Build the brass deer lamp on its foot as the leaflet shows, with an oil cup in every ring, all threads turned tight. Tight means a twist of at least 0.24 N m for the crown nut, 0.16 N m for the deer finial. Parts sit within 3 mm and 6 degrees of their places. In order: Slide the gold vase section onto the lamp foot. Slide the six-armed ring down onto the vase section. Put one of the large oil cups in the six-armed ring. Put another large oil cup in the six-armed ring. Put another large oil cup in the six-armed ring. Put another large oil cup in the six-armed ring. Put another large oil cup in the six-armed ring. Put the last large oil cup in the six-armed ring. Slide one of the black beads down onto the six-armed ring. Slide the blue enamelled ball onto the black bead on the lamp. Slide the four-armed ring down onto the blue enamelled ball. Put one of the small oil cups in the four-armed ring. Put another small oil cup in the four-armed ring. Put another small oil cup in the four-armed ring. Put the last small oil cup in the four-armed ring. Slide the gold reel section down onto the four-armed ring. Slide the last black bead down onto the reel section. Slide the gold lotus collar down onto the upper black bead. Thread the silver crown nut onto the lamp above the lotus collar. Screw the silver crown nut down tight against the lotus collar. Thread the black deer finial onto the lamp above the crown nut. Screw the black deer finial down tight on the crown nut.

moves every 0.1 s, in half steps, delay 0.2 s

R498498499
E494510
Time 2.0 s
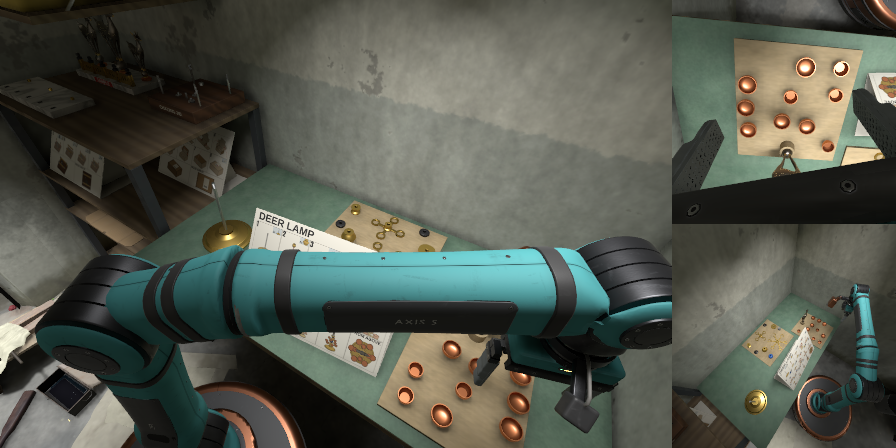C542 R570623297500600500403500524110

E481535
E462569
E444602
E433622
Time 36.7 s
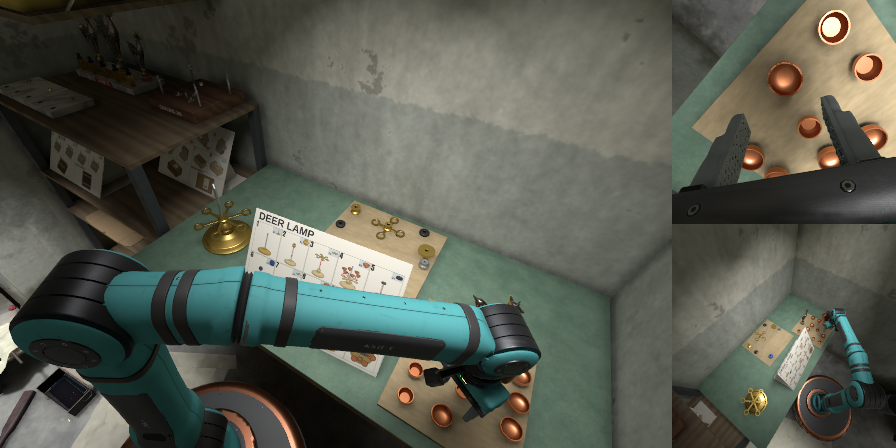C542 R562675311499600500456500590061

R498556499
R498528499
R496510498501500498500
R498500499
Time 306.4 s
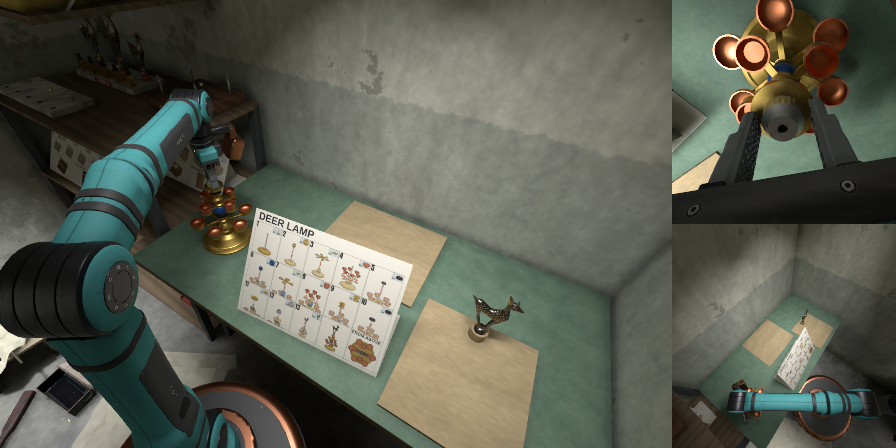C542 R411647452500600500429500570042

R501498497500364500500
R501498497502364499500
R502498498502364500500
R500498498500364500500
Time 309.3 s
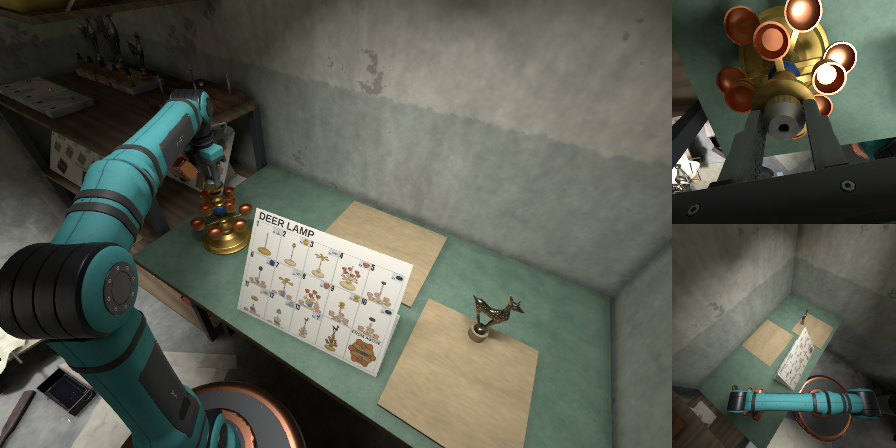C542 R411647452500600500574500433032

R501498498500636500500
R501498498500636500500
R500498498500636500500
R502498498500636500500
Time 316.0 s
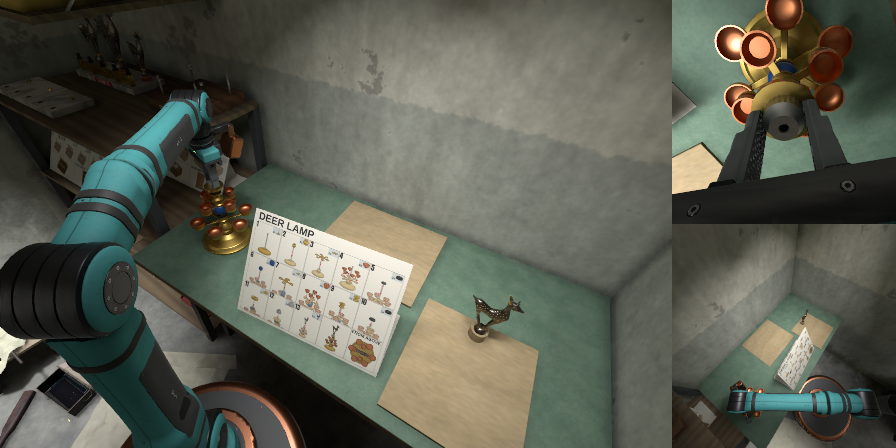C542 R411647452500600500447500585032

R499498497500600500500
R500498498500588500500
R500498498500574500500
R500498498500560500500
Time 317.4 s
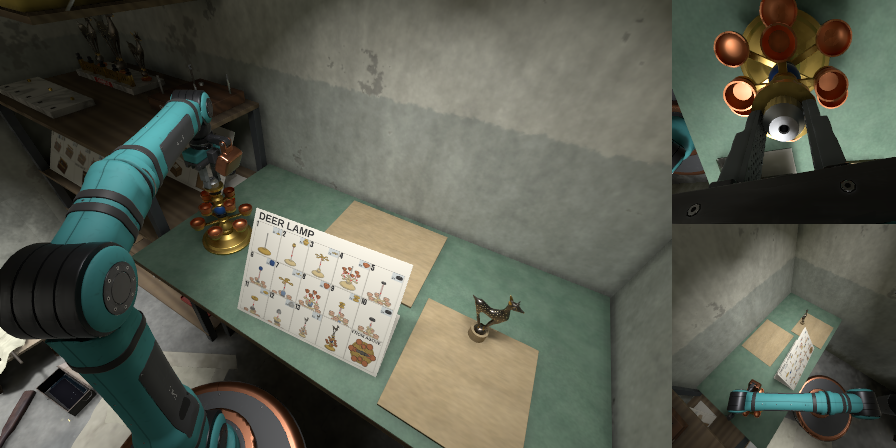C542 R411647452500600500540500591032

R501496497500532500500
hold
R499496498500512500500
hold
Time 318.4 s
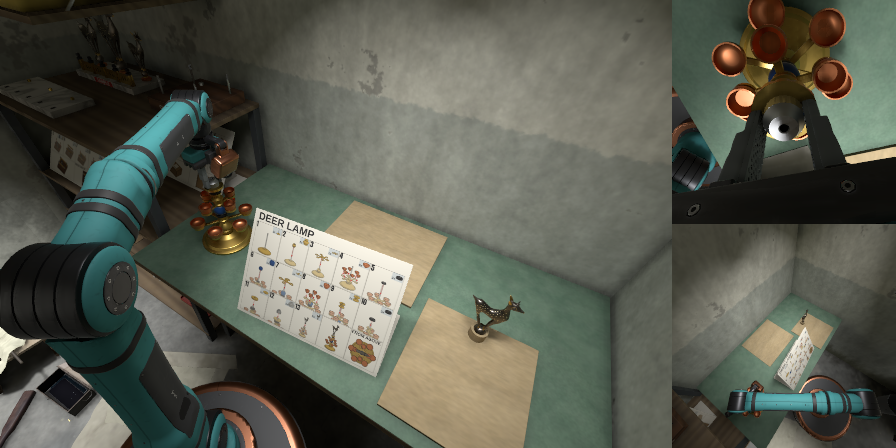C542 R411647452500600500557500582032

hold
hold
hold
hold
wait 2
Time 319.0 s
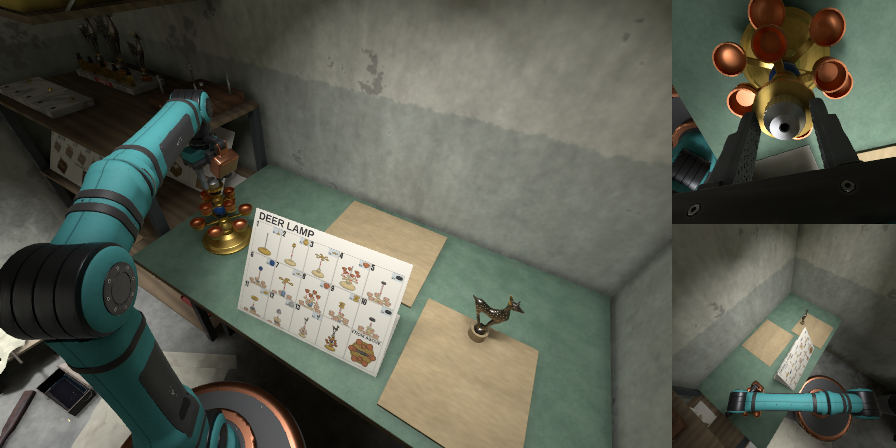C542 R411647452500600500558500582043

R505494497
R513488491500496500500
R533482481500490500500
R555478471500482500500
R583480459500470500500
R605484448500462500503
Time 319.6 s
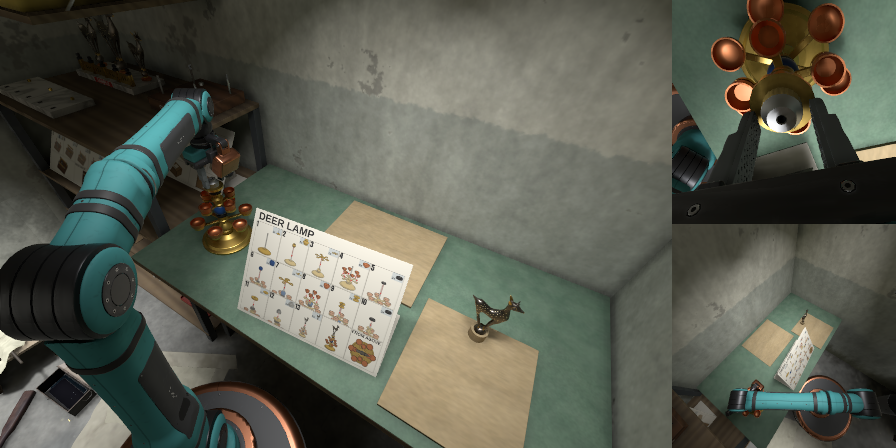C542 R413646451500600500556500583043

R616488441502456499500
R618490441502454499500
R613492443501454497500
R609494446499452498500
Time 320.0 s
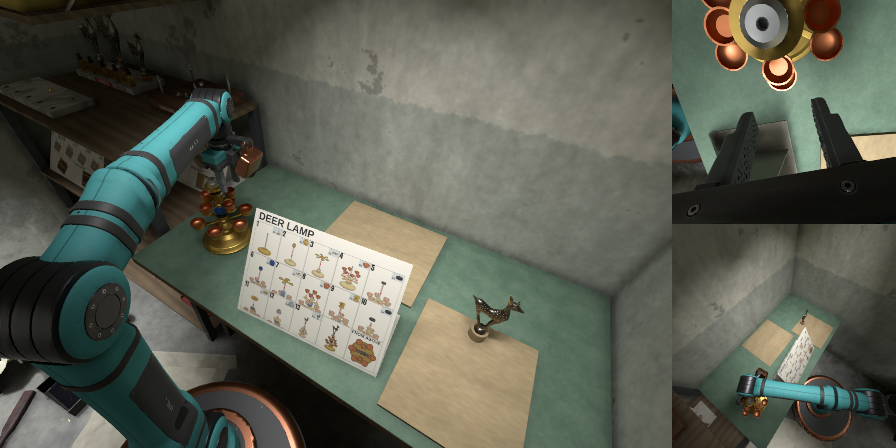C542 R429643443499600500538500593046

R604496447500452498500
R601496450500452498504
R598498451500454498500
R595498452500454498504
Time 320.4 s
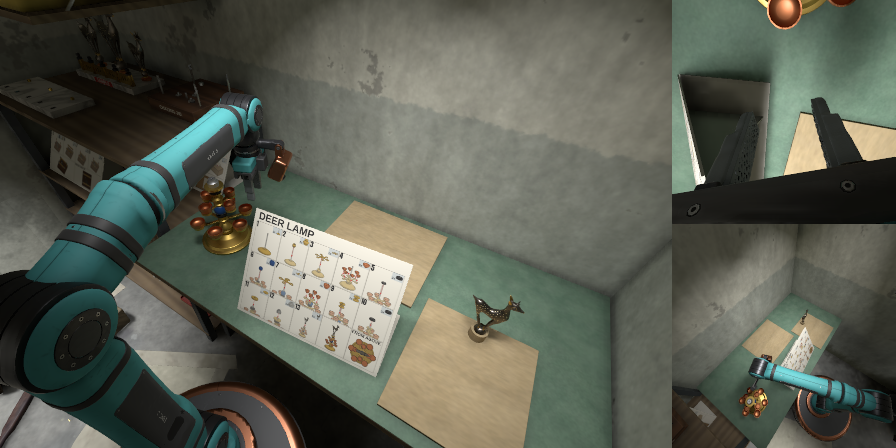C542 R451642433499600500506500600046

R594498452500454498500
R592498452500452498500
R590498454500452498500
R589498455499452498503
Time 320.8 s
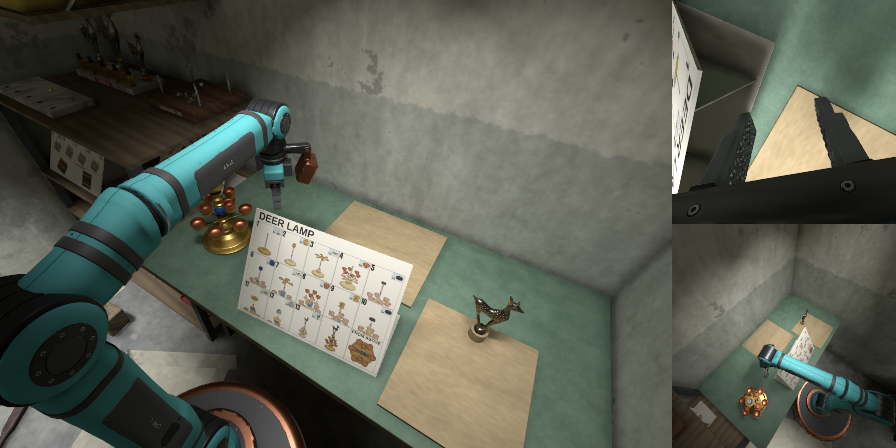C542 R466642426499600500481499598051

R589498457499454497500
R588498458499454497500
R586498457501454498500
R585498456501452498500
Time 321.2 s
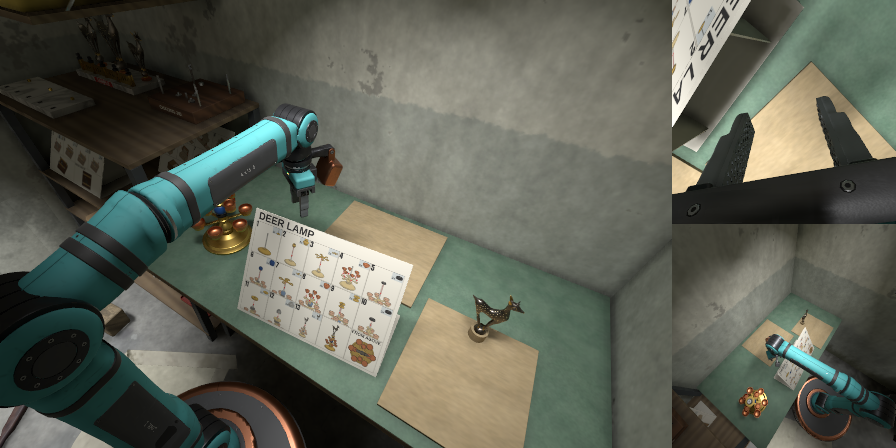C542 R483642417499600500451500587054

R585498457501452498500
R584498458498452499503
R583498458499454499500
R582498457499454499500
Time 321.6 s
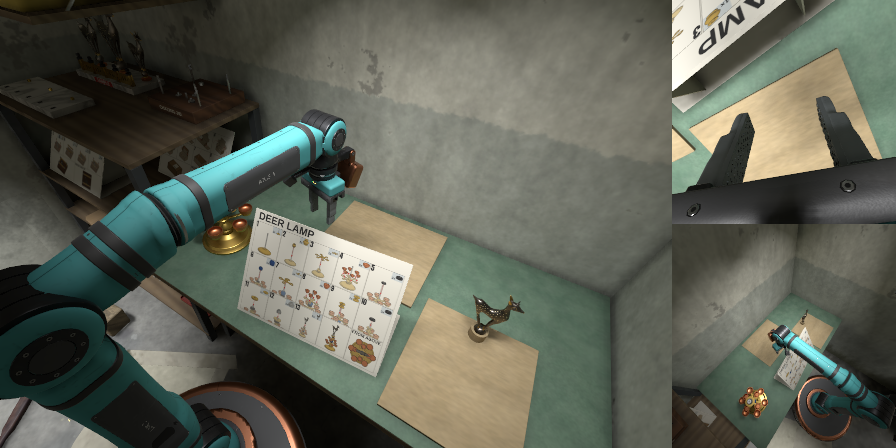C542 R499642410499600501428499569054

R583498457502454499500
R582498457499452498500
R584498457499452498500
R583498456499452498500
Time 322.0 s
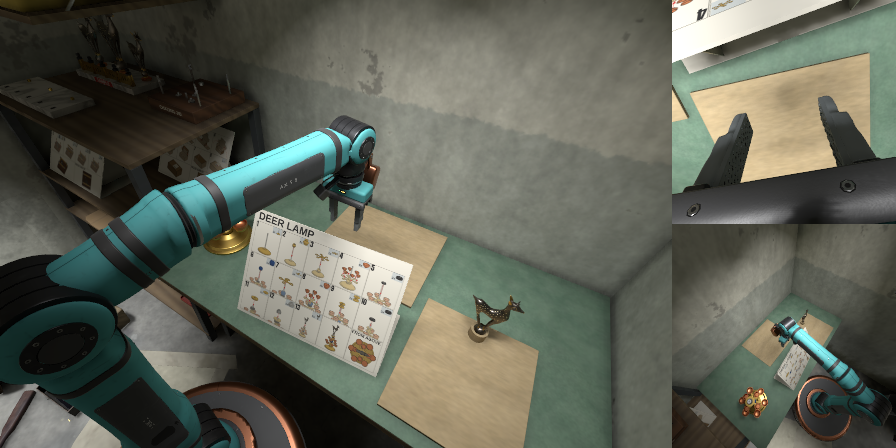C542 R511642404499600500413499549057

R584498457500454500500
R583498458500454500500
R584498456500454498500
R584496457500454498500
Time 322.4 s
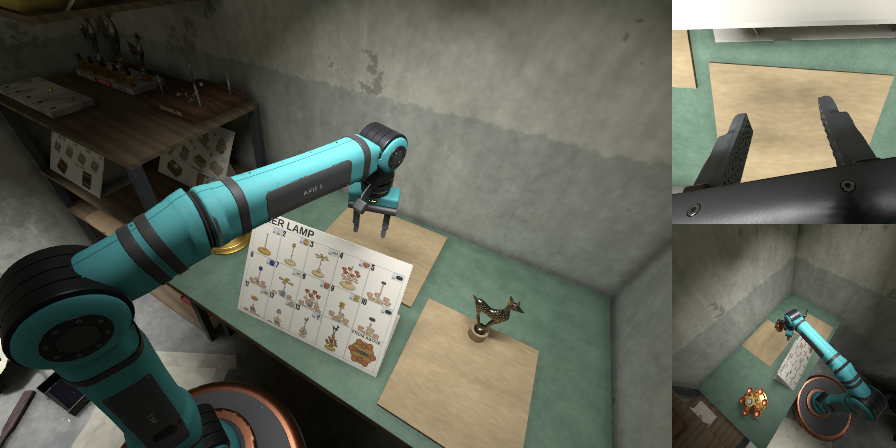C542 R528642395499600500402499519057

R585498455500454498500
R586496455500452498500
R589500455500452498500
R591498454498452498500
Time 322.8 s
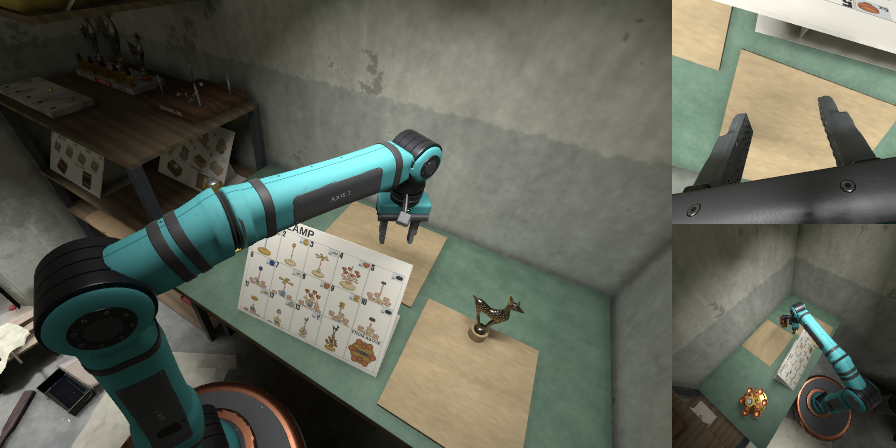C542 R544642388500600501400500490057

R592500454498454500500
R593500452498454499500
R595504450500454500500
R598508448500454500500
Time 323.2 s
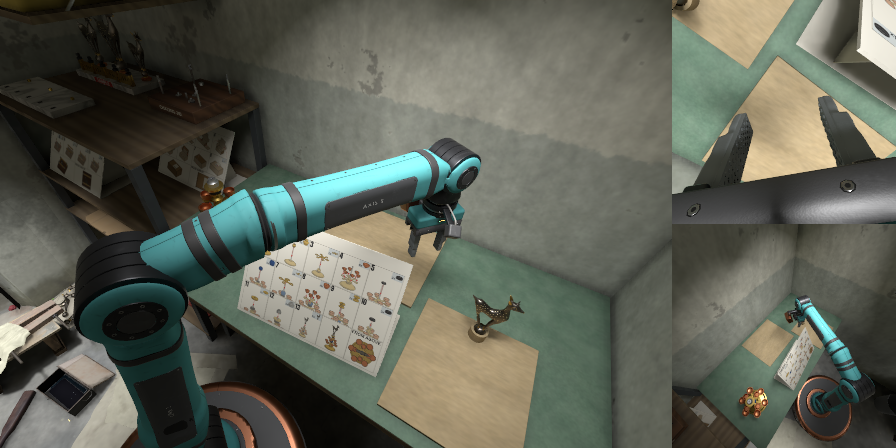C542 R560642380500600500407500462057

R601512448500454500500
R604518448498454499500
R608528445500454497500
R605540445500454497500
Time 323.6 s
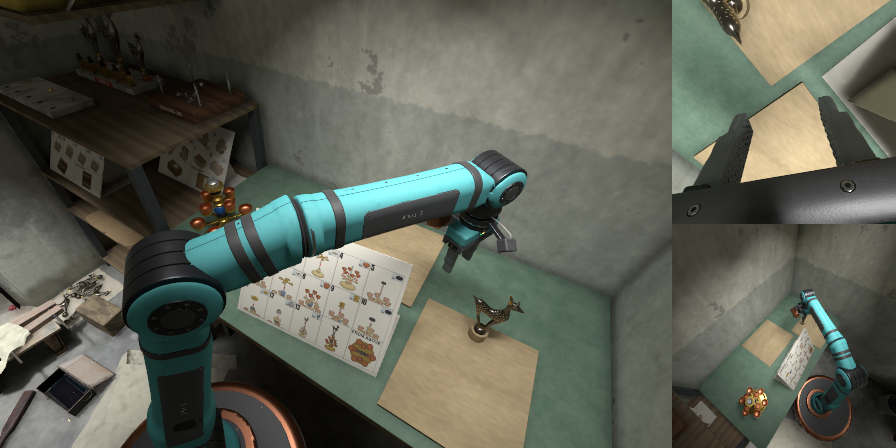C542 R578644371499600501422500438057

R589554453500458497500
R568564465499466498500
R540558480499476498500
R519546489499486498500
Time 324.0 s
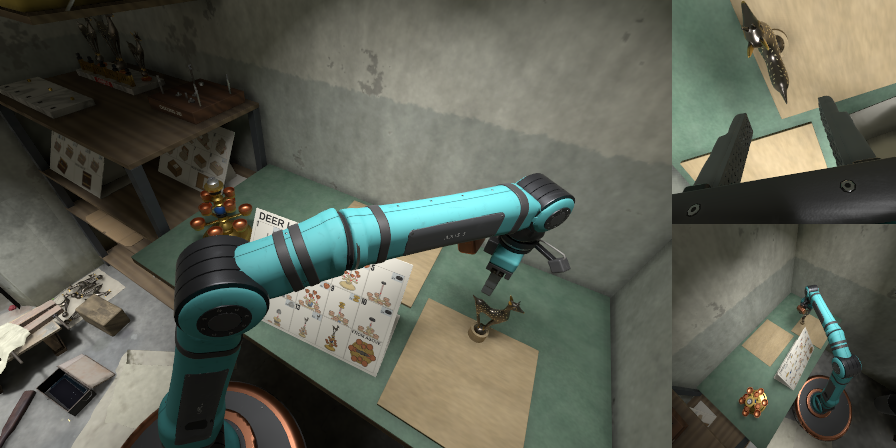C542 R596652363500600501442500419057

R504526495
R499510498500498500500
hold
hold
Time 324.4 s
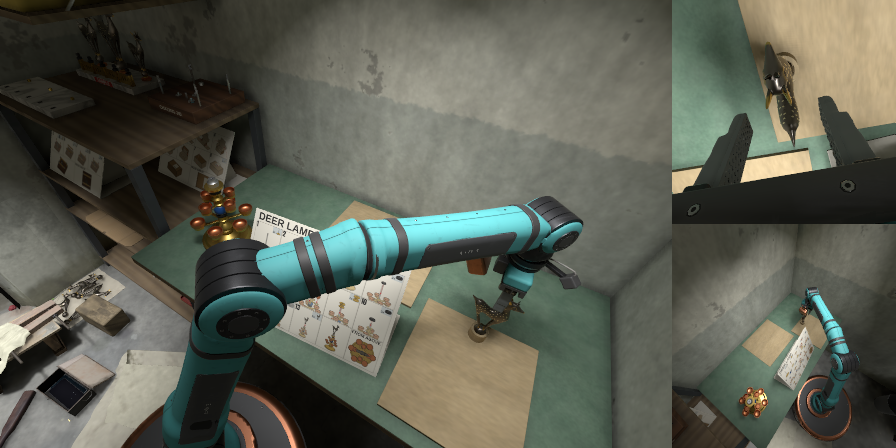C542 R600660361500600500449500414057

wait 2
R495496499
hold
R495496499
hold
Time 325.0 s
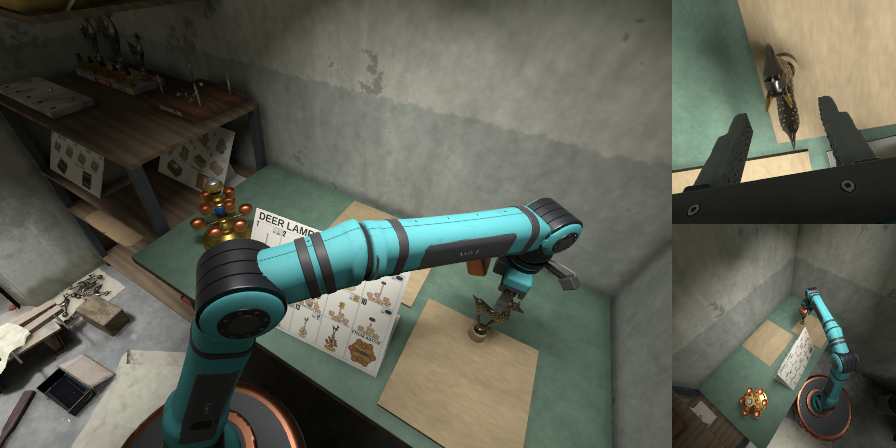C542 R600660361500600500449500414057

hold
R497510499
R497528499500502500500
R498550501500504500500
R500562500
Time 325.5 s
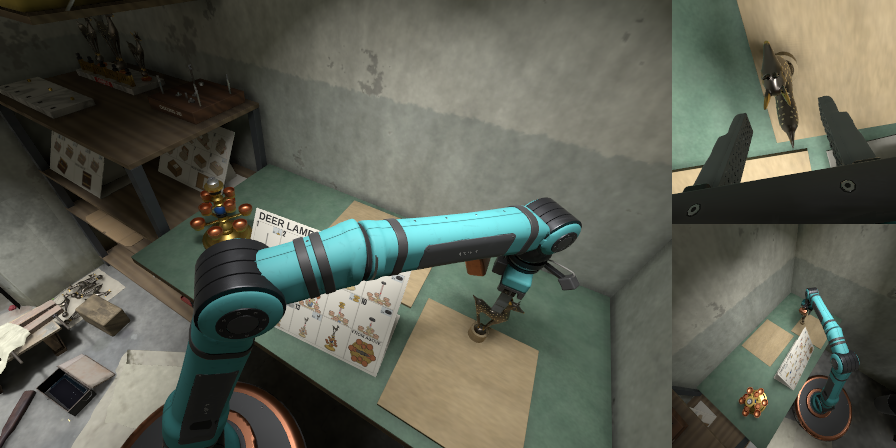C542 R599661361500600500449500414057

R500560500500504500500
R499548498
R497530499
R497516499
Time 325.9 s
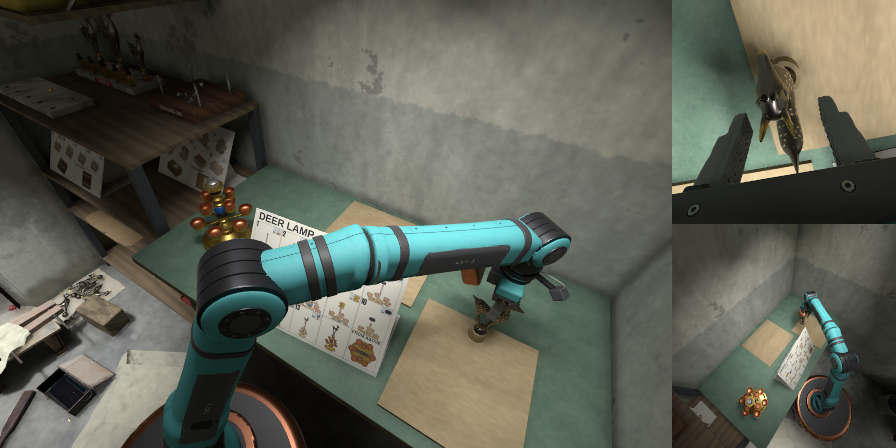C542 R600672361499600500447500415057

hold
hold
hold
R496496498502500499460
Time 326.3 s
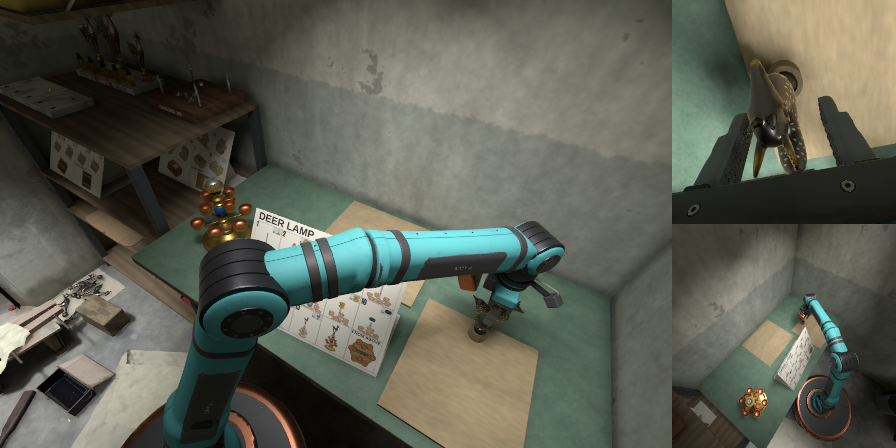C542 R599676361499600500447500415057

R496496498502500499460
R496496498500500500460
R499496498500500500476
hold
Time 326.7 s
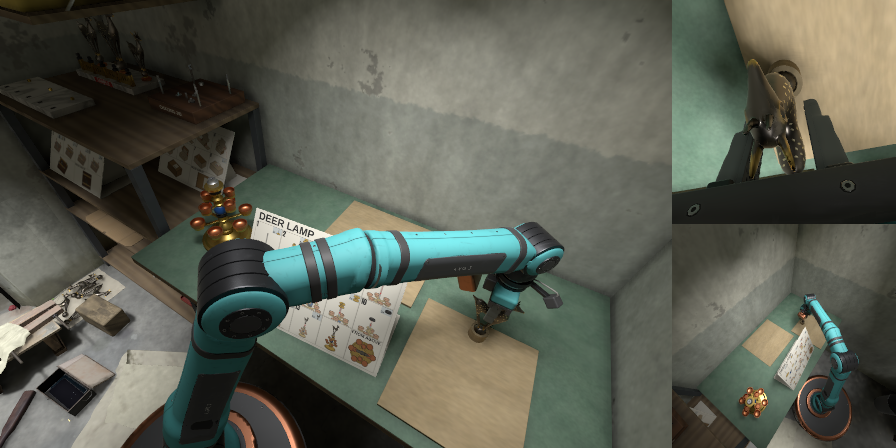C542 R599675361500600501447500415024

hold
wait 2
R497490499
R497482499
R497460499
